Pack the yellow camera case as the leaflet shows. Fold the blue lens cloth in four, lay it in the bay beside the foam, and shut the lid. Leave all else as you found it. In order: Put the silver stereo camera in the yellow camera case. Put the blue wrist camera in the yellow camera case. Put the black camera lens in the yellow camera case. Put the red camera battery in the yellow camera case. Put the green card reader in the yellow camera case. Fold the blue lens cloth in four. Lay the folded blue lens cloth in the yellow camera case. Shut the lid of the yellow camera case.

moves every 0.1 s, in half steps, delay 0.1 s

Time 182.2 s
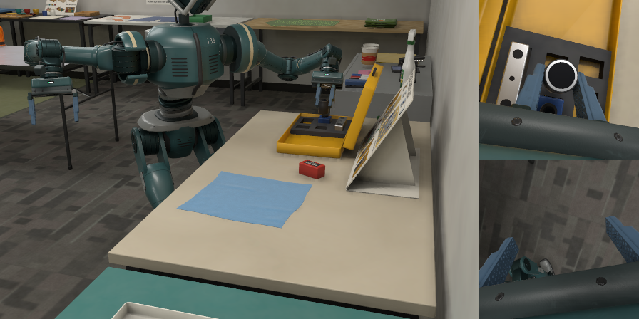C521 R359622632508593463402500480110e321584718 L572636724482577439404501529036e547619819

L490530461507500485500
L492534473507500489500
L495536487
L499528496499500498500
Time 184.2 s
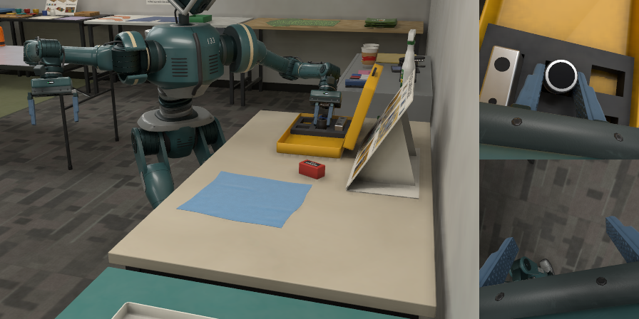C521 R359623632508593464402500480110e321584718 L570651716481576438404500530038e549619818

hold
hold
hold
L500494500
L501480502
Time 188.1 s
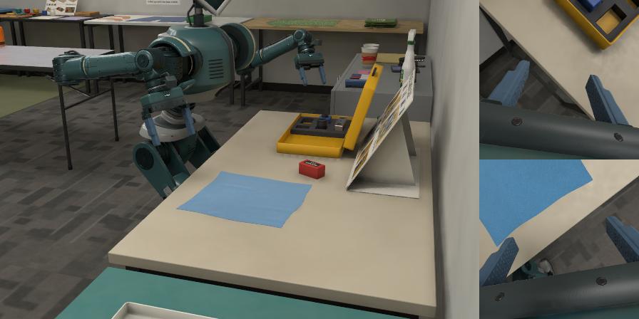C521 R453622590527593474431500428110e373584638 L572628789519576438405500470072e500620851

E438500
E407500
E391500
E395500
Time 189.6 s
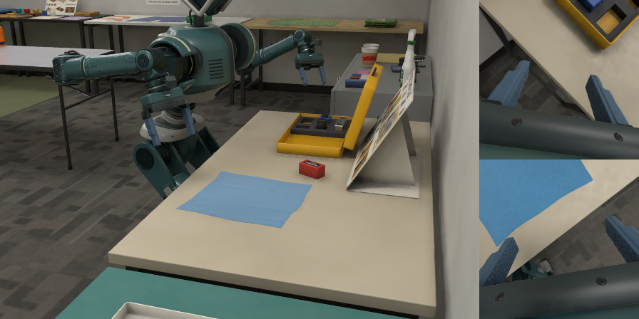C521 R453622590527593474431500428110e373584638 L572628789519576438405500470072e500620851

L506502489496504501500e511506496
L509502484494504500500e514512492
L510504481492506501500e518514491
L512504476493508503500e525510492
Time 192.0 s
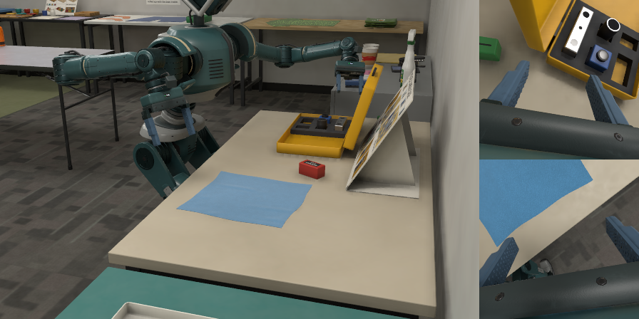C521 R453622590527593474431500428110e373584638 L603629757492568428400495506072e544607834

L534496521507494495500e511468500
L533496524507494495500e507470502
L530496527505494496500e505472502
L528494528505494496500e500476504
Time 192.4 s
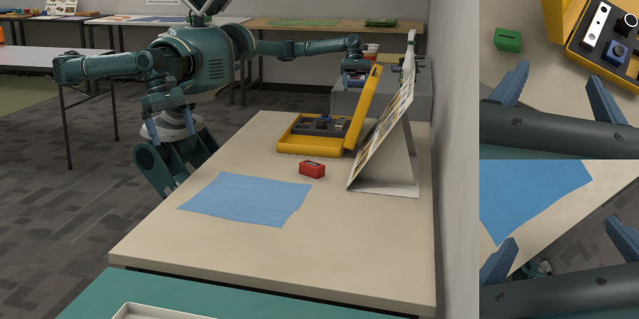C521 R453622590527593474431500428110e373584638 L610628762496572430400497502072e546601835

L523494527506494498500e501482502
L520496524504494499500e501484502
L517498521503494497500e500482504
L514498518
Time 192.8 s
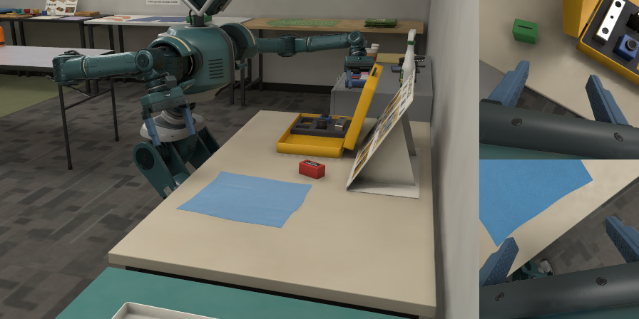C521 R453622590527593474431500428110e373584638 L614627767500574432400499498072e546598835

L510496515502496499500
L507498508
L504498505
hold
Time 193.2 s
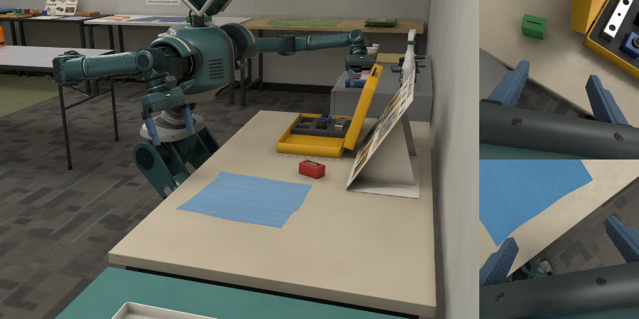C521 R453622590527593474431500428110e373584638 L616627769502574433400500496072e546596835

hold
R517502504500500500460 L510506487
R536506510500500500460 L522512474
R560512517499500498460 L534518461
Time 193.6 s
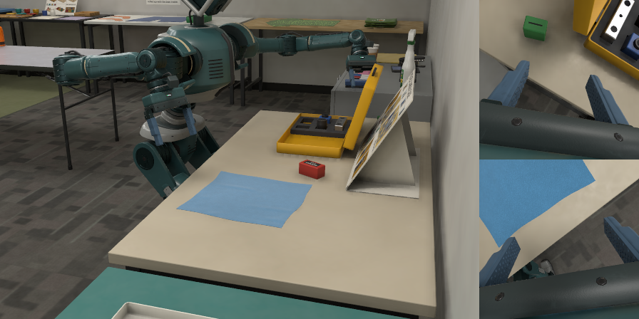C521 R455623590527593474431500428101e373584637 L618627768502574433400500496072e547597834

R582516524497502499467 L541522452e536510454
R597516529497502499500 L542526447501498497500
R602518531497500497500 L539528446
R602518531 L534532448
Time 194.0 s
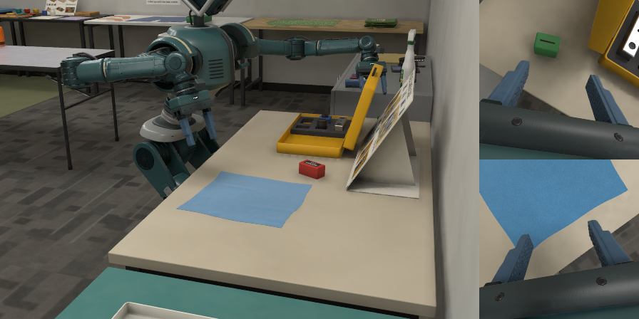C521 R474626595528592473430500428065e383583625 L626632757503575433400500496072e554599825

R604518531499502496500 L530534450
R604518531497502497500 L520534458
R604516531497500497500 L511528468
R604514531497500497500 L505516485
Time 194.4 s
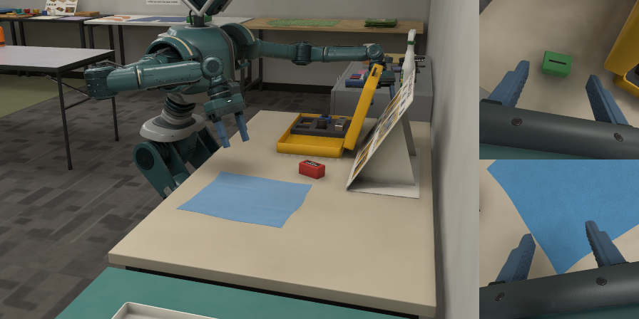C521 R497631602529591471430500429064e404587609 L631640747503575433400500495072e560603814

R604514531
R604514531497502497500e617516476
R604512531e615516488
R604506531497500497500e613516497
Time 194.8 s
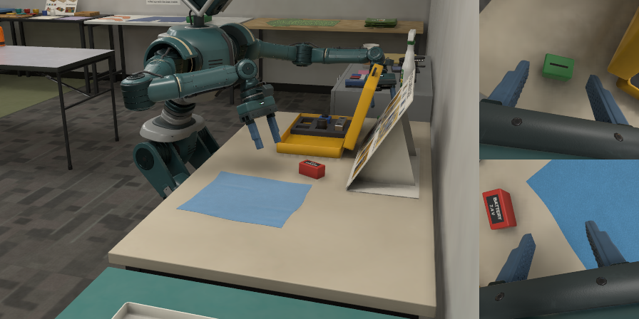C521 R520634608531590469429499429064e430592601 L632641746503575433400500495072e561604812

R604508531499500496500
R601510528497500497500
R590514527497500497500
R564518520
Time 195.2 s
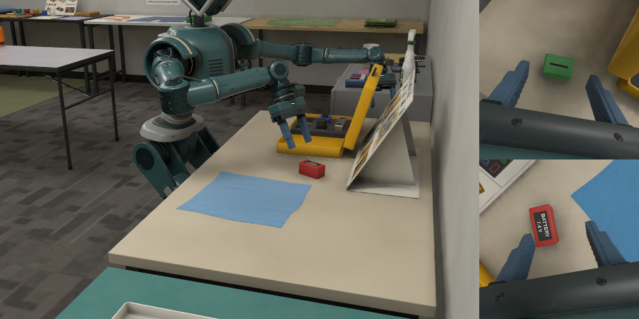C521 R542636615532589467429499430064e454596602 L632641746503575433400500495072e561604813

R538520509
R516514502499500498500
hold
hold
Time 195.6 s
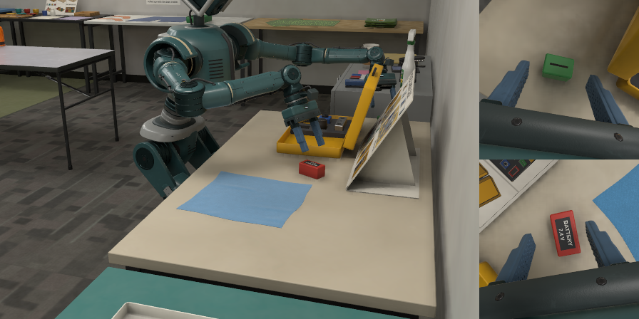C521 R549640617533588467429500430064e464598605 L632641746503575433400500495072e561604813

hold
hold
hold
R499516496 L499512492
R498532494 L499526485498502501500
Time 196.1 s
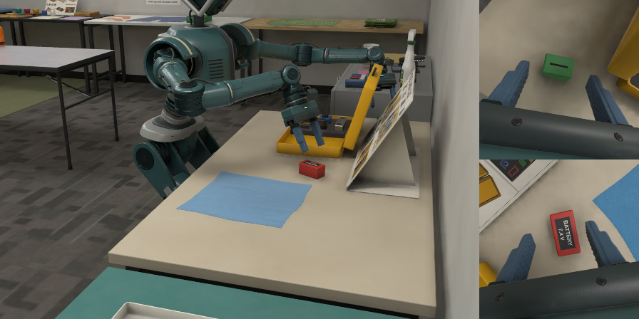C521 R549640617533588466429500430064e463598605 L632641746504574433400500495072e561604813

R498548494 L500536478
R499554496 L501538476
R499548496 L500534478
R499538498 L500528483
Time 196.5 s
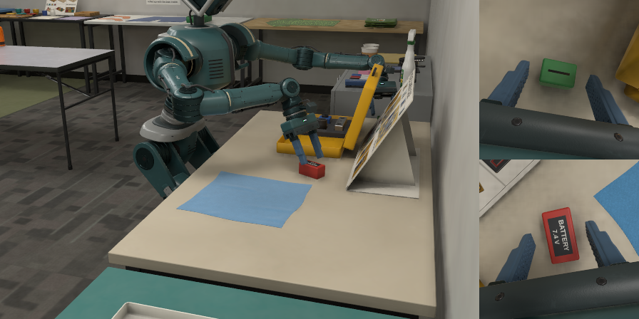C521 R548650616533588466429500430064e462602605 L632648741502574433400500496072e561607809

R500520500 L501514491
L500504496
L500500500
R500500500500500500460 L500500500500500500460
R500500500500500500460 L500500500500500500460
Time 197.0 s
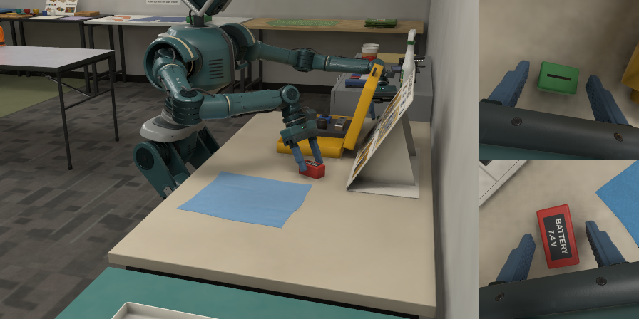C521 R548654615533588466429500430064e462604605 L632651739503574433400500496072e562608807

R500500500500500500460 L500500500500500500460
R500500500500500500460 L500500500500500500460
R500500500500500500460 L500500500500500500460
R500500500500500500490 L500500500500500500460
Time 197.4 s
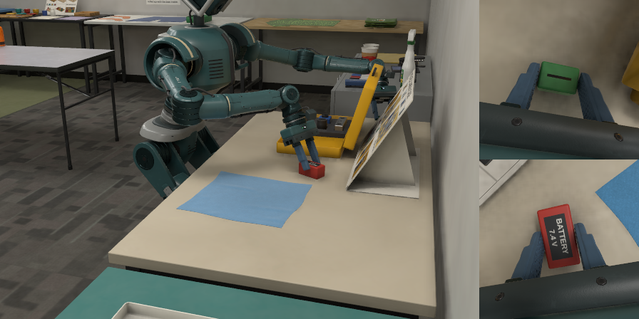C521 R548654615533588466429500430038e462604605 L632651739503574433400500496046e562608807

R500498500500500500490 L501498502500500500490
R500488500500500500490 L500484504500500500490
R500474500 L500468511500500500490
R500456500 L499450524
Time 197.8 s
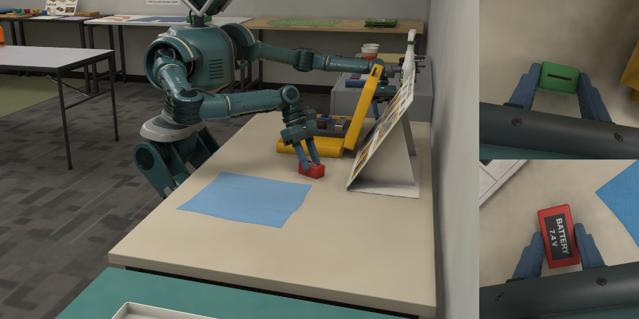C521 R548653615533588466429500430037e462604605 L632650740503574433400500496045e562608808

R500448500 L498442535
R500452500e503474497 L498448535
R498466501 L497464527
R498484501 L499484513
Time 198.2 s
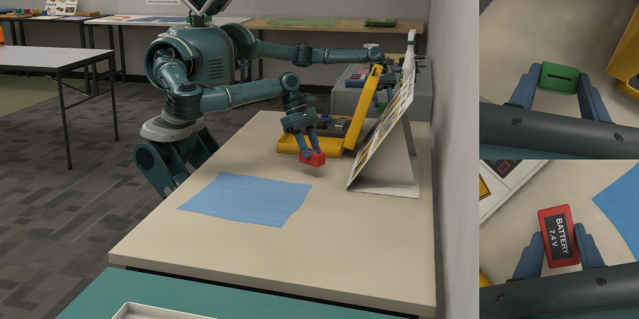C521 R548644615533588466429500430037e462599605 L632639746503574433400500496045e561604812

R500494500
hold
hold
R501496513500494500500
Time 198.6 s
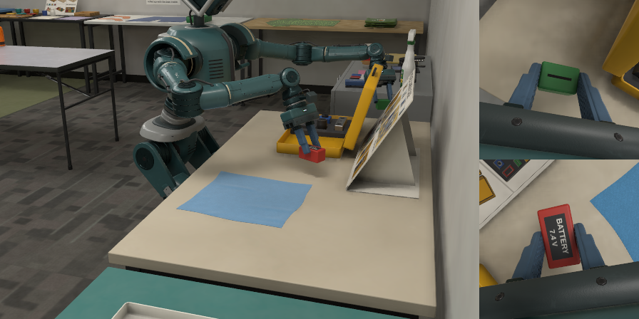C521 R548641615533588467429500430037e462598605 L631637748502574433400500496045e560603813

R504494526500488500500
R506488543499478498500
R505484558500470500500
R505480569500466500500
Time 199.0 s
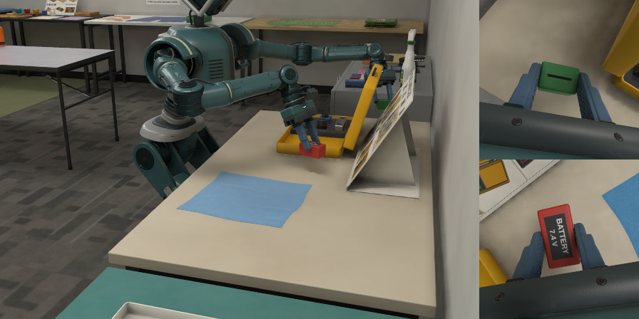C521 R549640622537588471438500422037e463598605 L631637748503574433400500496045e560603813

R507480573500464500500
R507480574500462500500
R507480574500462500500
R507480574500462500500
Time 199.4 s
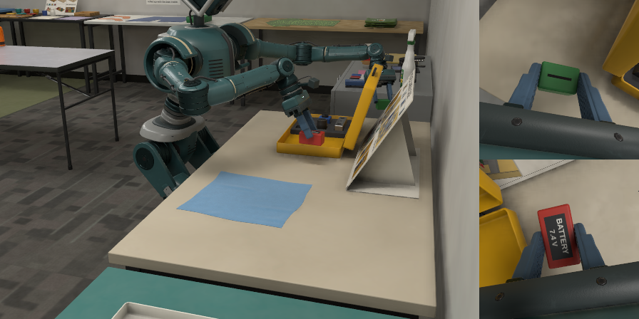C521 R551635640544588483465500406037e467597606 L631637748503574433400500496045e561603813

R507482574500462500500
R505486573500462500500
R505486573500462500500e526492511
R505488575500462500500e528490513
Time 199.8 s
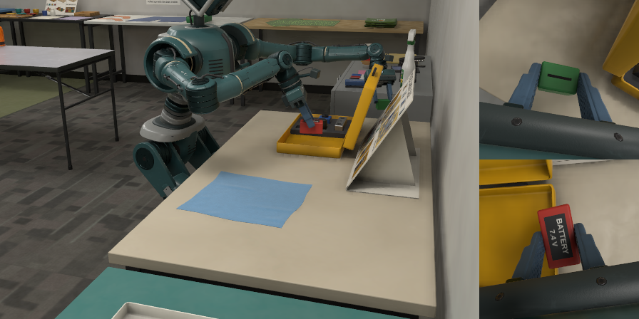C521 R553632654547588495490500401037e472597608 L631637748503574433400500496045e561603813

R505490575500464500500
R504490576500464500500
R503490574502462499500
R503494574500462500500
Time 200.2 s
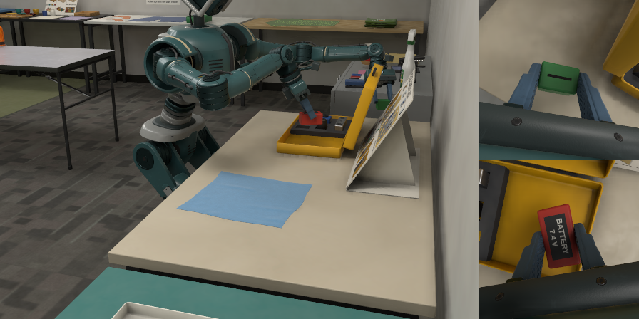C521 R554630671546588508518500402037e479595612 L631637748503574433400500496045e561603813

R505496573500462500500
R505496573500462500500
R502496572500462500500
R503498574500464500500
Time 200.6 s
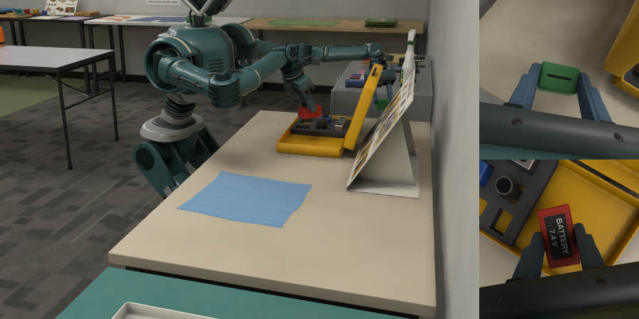C521 R555629687542588521545500411037e487596617 L631637748503574433400500496045e561603813

R503500574502464499500
R502502572500462500500
R500504573500462500500
R500504573500462500500
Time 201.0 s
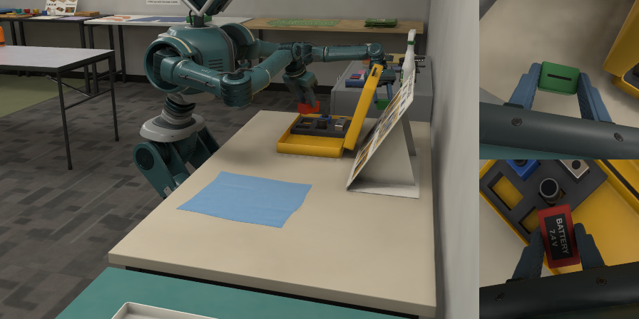C521 R556629703534588532569500427037e495596624 L631637748503574433400500496045e561603813

R502506572500462500500
R502508572500464500500
R501510570502464499500
R501512568502464499500
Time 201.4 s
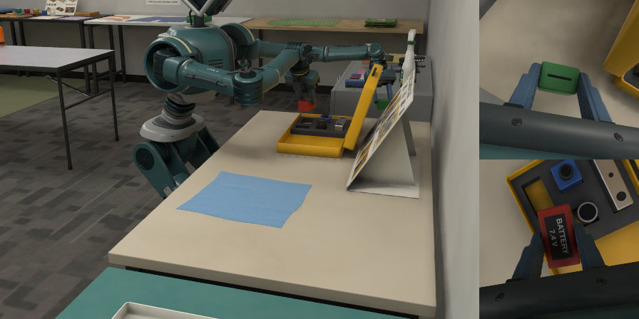C521 R556631719523588540586500450037e503597635 L631637748503574433400500496045e561603813

R500516562500468500500
R500518545500476500500
R500520528500486500500
R501512513500494500500
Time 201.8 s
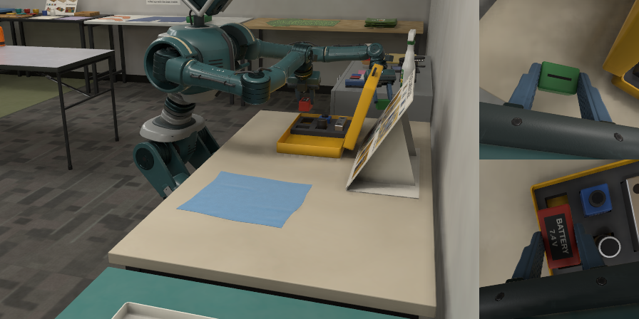C521 R557635731514588545595501469037e508599645 L631637748503574433400500496045e560603813

hold
hold
hold
hold
R504506509500500496500
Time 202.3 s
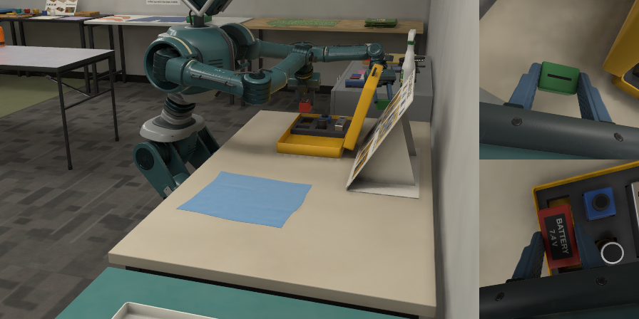C521 R557636732513588545596501471037e509600646 L631637748503574433400500496045e560603813

R507512519503500490500
R509524529504500488500
R510532532504500488500
R508536525
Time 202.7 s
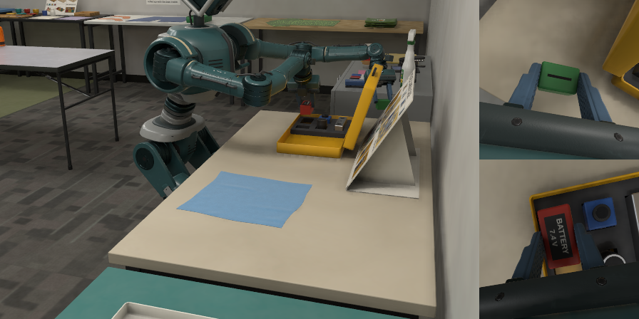C521 R558640737519586546595494471037e509602648 L631637748503574433400500496045e561603813

R504534511500500496500
R501528504 L500498500
R500518500
R497510497
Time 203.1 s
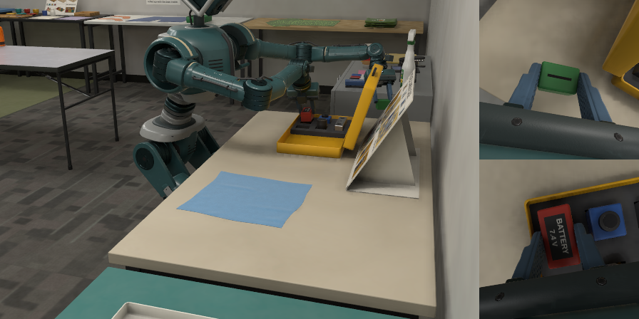C521 R559647739522586547595492471037e509606650 L631637748503574433400500496045e561603813

R492506495
R494506496
R499510498499500503500
R504514499497500510500
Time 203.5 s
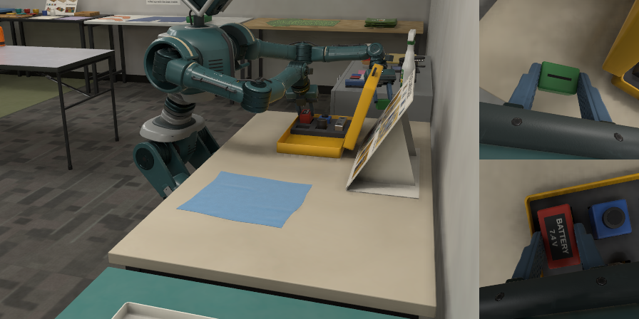C521 R558648739522585547595492470037e509607649 L631637748503574433400500496045e561603813

R506516500495500515500
R504514500496500512500
R503510501498500507500
R500506500
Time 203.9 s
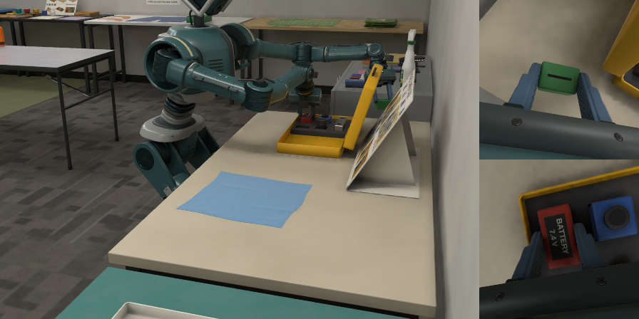C521 R559652739514588545596499470037e510608652 L631637748503574433400500496045e561603813

R500502500
hold
hold
R500500500500500500515
R500500500500500500509
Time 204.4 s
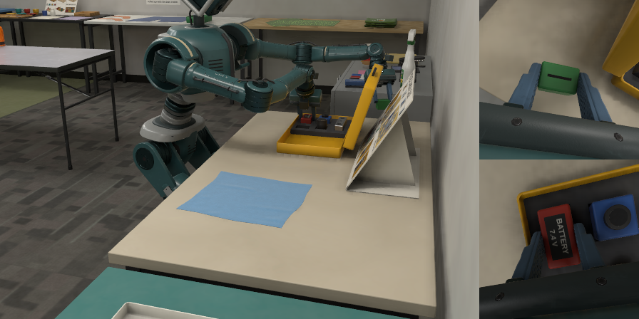C521 R559652739514588545596500470037e510608653 L631637748503574433400500496045e561603813

hold
hold
R500492500 L496498501500502500500
R500476500 L488496502500508500500
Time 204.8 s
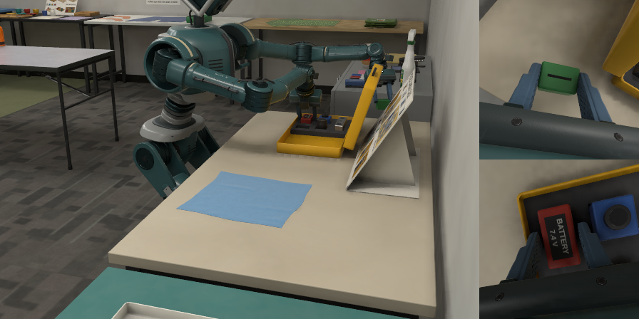C521 R559652739514588545596500470046e510608653 L631637748502574433400500496045e561603813

R496452500500502500500 L477494507500518500500e498492505
R492428495498506501500 L463490510502526499500e497488510
R482420486498516501484 L455488511503532501500
R465424477498528501500 L451488512503538501500
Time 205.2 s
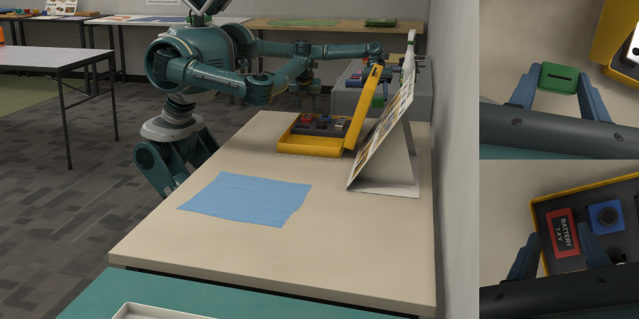C521 R558640738515588544594500467046e511603652 L625635749493575434401501511045e560601815

R456432470496534501500 L449486513500538500500
R452436469495536504500 L450486515500538500500
R452438469497538503500 L451486517503538501500
R453440467497538503500 L450486515503538501500
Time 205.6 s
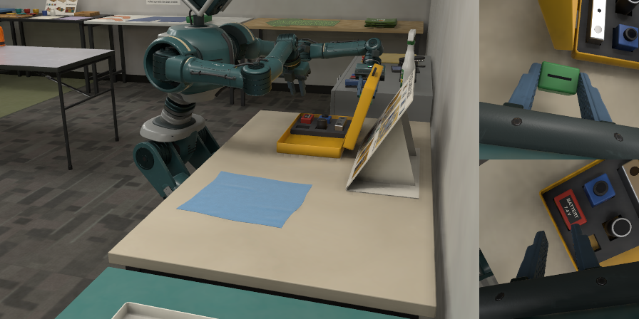C521 R547623731526590536581500441030e509591643 L613632753472575440409500542045e560600816

R453440467497538503500 L449486513502538499500
R453444467495536504500 L450488511502538499500
R454448464495536504500 L453490507502538499500
R457452461496538506500 L453492505502538499500
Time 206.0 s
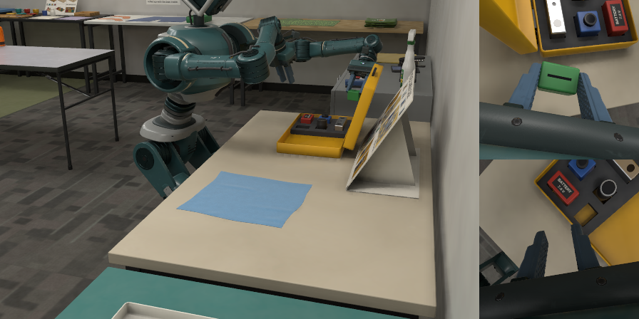C521 R538612725532591527564500423030e507583640 L604630756459577450423500563045e559600816

R457456456496538506500 L454492503502538499500
R457462455496536506500 L455492500502538499500
R459466454497536508500 L457494495502538499500e502492495
R462470451497536510500e474460478 L458494492501538497500e505484496
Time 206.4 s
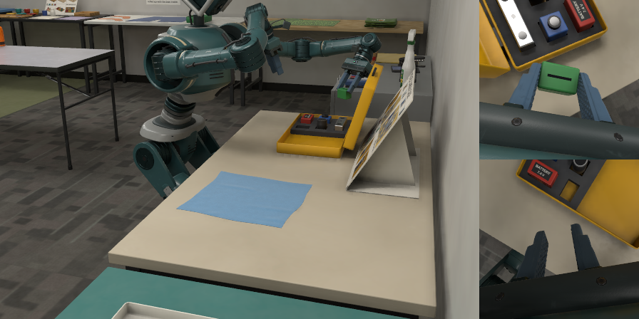C521 R529602715534593515540500408030e503573637 L594628756448578465444500583045e560599816

R463474448497538510500e461446470 L458494492501538497500e505480496
R463478448497538508500e456446470 L460496490501538497500e503476492
R464482445499536509500e454456469 L461498487501536497500e508474493
R465484443500536511500e448460466 L462500485500536496500e507472491
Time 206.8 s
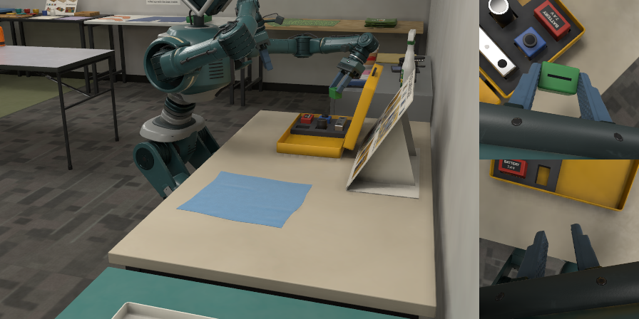C521 R521597704531595504513500401030e495563631 L585627754442579482470500595045e561595814

R465486443500536511500e449470468 L460500481500538496500e509478484
R465490443500536511500 L462500478500538496500e510480481
R468494439500536511500e450490466 L465502477500538496500e510474477
R470496439502536510500e437482464 L466502474500536496500e511472474
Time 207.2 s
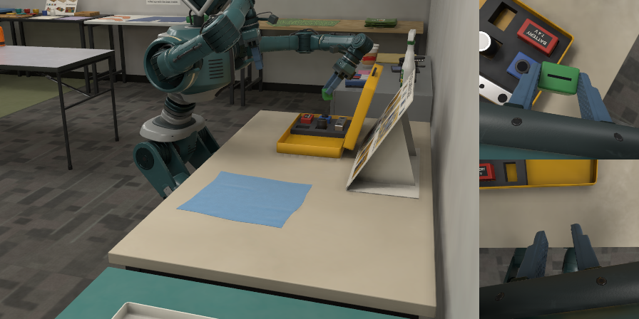C521 R513594691524597497486501401030e484557623 L576628750442582499498500600045e563590811

R471500441502536510500e439490466 L466502472499536496500e510474470
R471504442502536510500 L465502471499538496500e511478468
R474508444504536509500 L467504470498538494500e512478463
R476512445503536507500 L468504467498536494500e509470462
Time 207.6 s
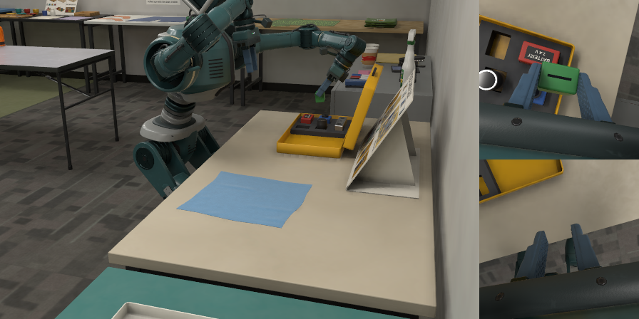C521 R506595679515599494459500409030e472556616 L569628744447584514527500596045e565585805

R479516446503536507500 L468502467499536496500e508472460
R481518450504536505500 L471502468499536496500e508470454
R483522451504536505500 L473504470499538496500
R484524453504536505500 L473504470497538499500
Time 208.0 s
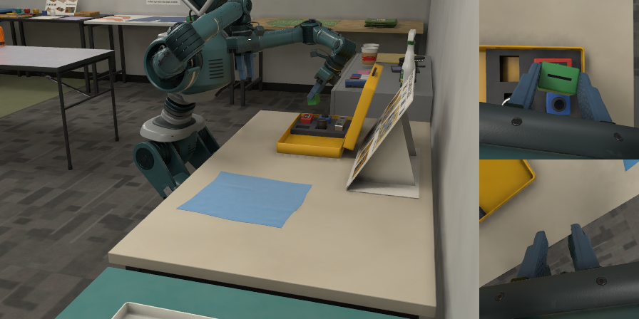C521 R502598667509599494436501423030e461561609 L562629737456586527552500585045e567578796

R487526456504536505500 L473504470497536499500e504480454
R490528457503538503500 L475504469499536498500e501474448
R488530458503538503500 L477502468500538500500e499474447
R490534457503536503500 L478504472501538502500e496474446
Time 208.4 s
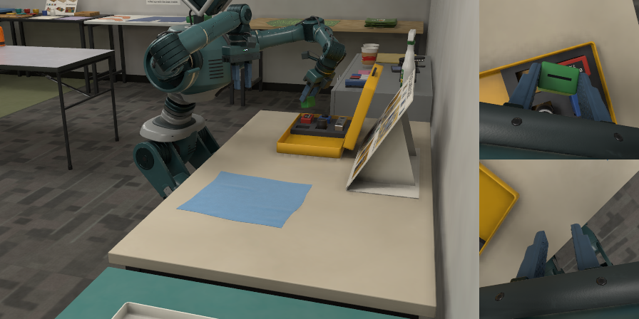C521 R499604657504600495417500445030e451567605 L556630730466586538574500567045e568574786

R492536458503536501500 L481502473500538500500e495478448
R493536460503538501500 L483502472500538500500e492478447
R494538462503538501500 L485502473503536501500e490476446
R494540462503536501500 L488504475503536503500e488480447
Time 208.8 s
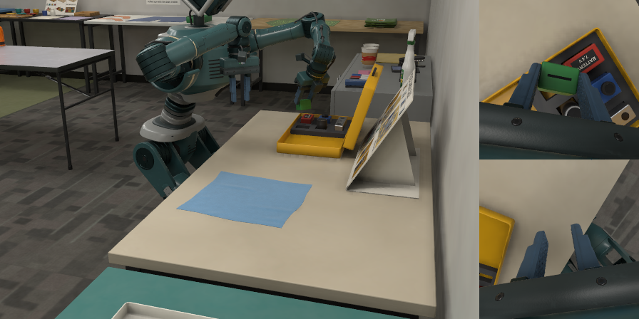C521 R497612648501600497405500470030e442573602 L552631724478586547590500543045e567569774

R494540464502536499500 L492502475505536502500e485480444
R496542463502538499500 L496502478507536502500e484482446
R496544463502538499500 L497502480509536501500e481484445
R499544464502536499500 L499502481509538501500e476480445
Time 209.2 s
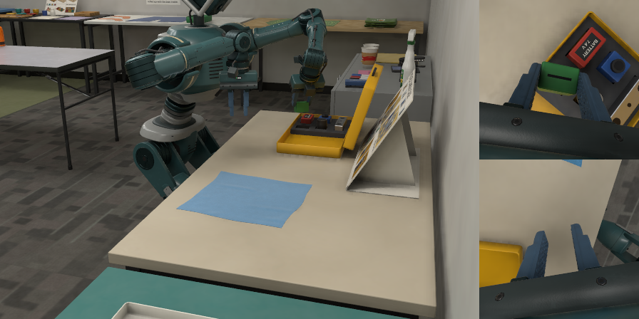C521 R495623639500600499400500502030e432580601 L550631718492582556599500513045e562564759

R500544466502536499500 L501502480511538500500e476484449
R499542470502534499500 L503504480511536500500e473484448
R499536475502528499500 L503508480511534500500e472484451
R501526480500520500500 L501510480510532498500e475490458
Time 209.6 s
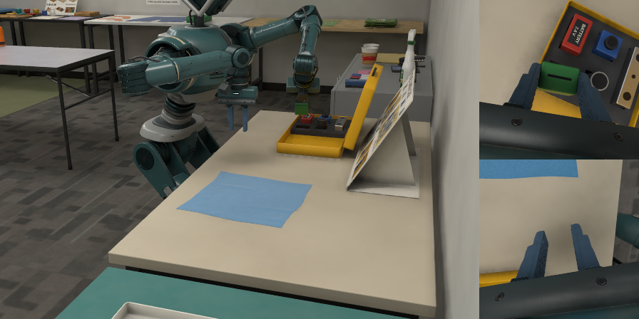C521 R495631633500600500403500524030e428583602 L551632715507578562599500489045e558561751

R500516489500512500500 L502512484507528497500
L502516489504520499500
R500500500 L500514496502512499500
L499506498
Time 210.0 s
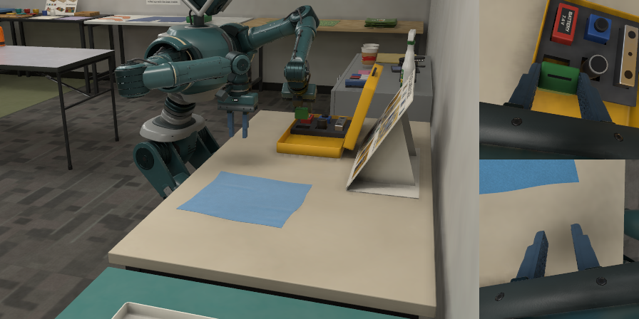C521 R495634631500600500405500532030e426584602 L551635712519575564596500471045e554561743

hold
L500500500
hold
L500502506499500503500
L505504518498500505500
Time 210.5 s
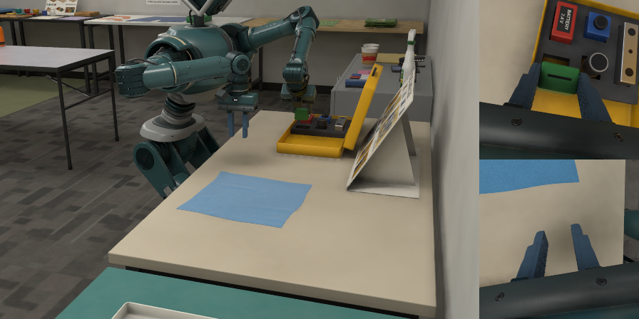C521 R495634631500600500405500531030e426584602 L551636711520574564595500470045e554562743

L509510529493500509500
L511518541490498513500
L509526539492498512500
L505532524495500508500
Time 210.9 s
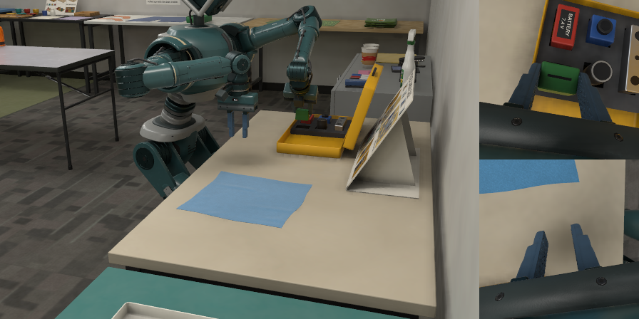C521 R495634631500600500405500531030e426584602 L553638717515578560595504470045e559562751

L501532508
L501524502
L503514501
L508506503
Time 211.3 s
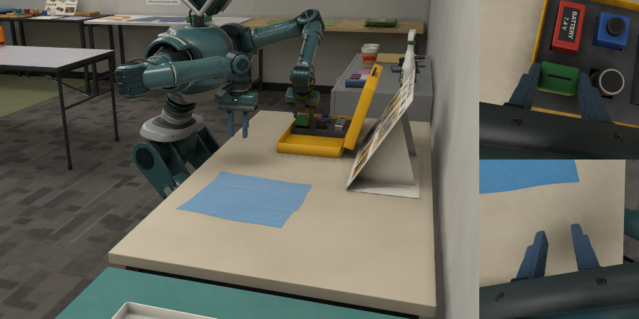C521 R495634631500600500405500531030e426584602 L553644721512580558595507470045e561566754

L508506503
L503510501501500497500
L497512499506500493500
L495514498510500487500e486502465
